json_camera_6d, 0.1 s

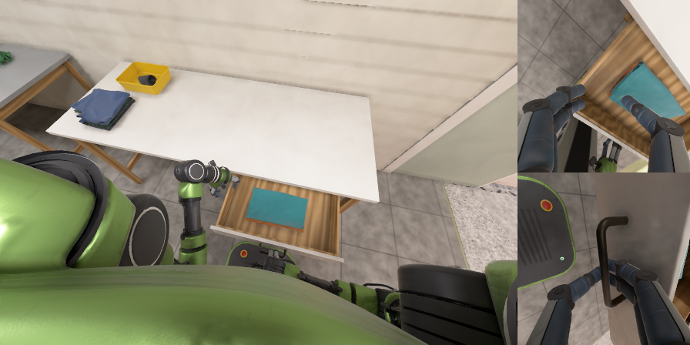R 63 379 796, 12 -7 99, 19 -98 -10, 0, tips 0 -6 144, 12 6 147, -12 6 146. L -139 73 748, 5 46 89, 91 -38 15, 52, tips 0 35 146, 12 -34 147, -12 -34 147. Base. Camera 1583, 0 -48 -88
{"right": {"position": [0.063, 0.379, 0.796], "rotation": [-0.975, -0.197, 0.105, 0.187, -0.978, -0.096], "gripper": 0.000, "thumb": [0.000, -0.006, 0.144], "index": [0.012, 0.006, 0.147], "middle": [-0.012, 0.006, 0.146]}, "left": {"position": [-0.139, 0.073, 0.748], "rotation": [-0.405, -0.803, 0.438, 0.913, -0.381, 0.146], "gripper": 0.052, "thumb": [0.000, 0.035, 0.146], "index": [0.012, -0.034, 0.147], "middle": [-0.012, -0.034, 0.147]}, "base": [0.000, 0.000, 0.000]}

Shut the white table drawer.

{"right": {"position": [0.063, 0.379, 0.795], "rotation": [-0.975, -0.197, 0.104, 0.187, -0.978, -0.096], "gripper": 0.000, "thumb": [0.000, 0.011, 0.134], "index": [0.012, -0.008, 0.139], "middle": [-0.012, -0.008, 0.138]}, "left": {"position": [-0.139, 0.073, 0.748], "rotation": [-0.405, -0.803, 0.437, 0.913, -0.381, 0.146], "gripper": 0.052, "thumb": [0.000, 0.035, 0.146], "index": [0.012, -0.034, 0.147], "middle": [-0.012, -0.034, 0.147]}, "base": [0.000, 0.000, 0.000]}
